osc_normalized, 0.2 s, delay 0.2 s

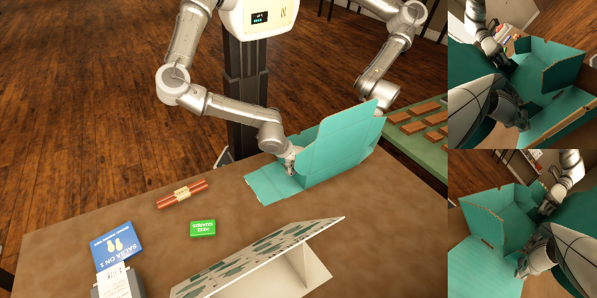R 579 -112 845, 18 1 -98, -4 100 0, 0, tips 18 42 121, 20 56 122, 7 49 68, -11 46 60. L 565 138 852, 17 2 -99, -7 100 0, 0, tips 18 -41 122, 19 -60 125, 7 -47 80, -11 -43 72. Base. Camera 1080 -537 1595, -68 21 -70, 37 93 -8

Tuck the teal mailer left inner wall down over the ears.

[0.000, 0.000, 0.000, 0.000, 0.000, 0.000, 0.99, 0.000, 0.000, 0.000, 0.000, 0.000, 0.000, 0.000, 0.000, 0.000, 0.000, 0.000, 0.000, 0.001, -0.001, -0.024, -0.008, -0.012, 0.000, 1.00, 0.002, -0.039, -0.018, 0.013, 0.065, -0.030, 0.001, 0.000, -0.009, 0.001, 0.000, -0.010, 0.000, 0.000, 0.000]
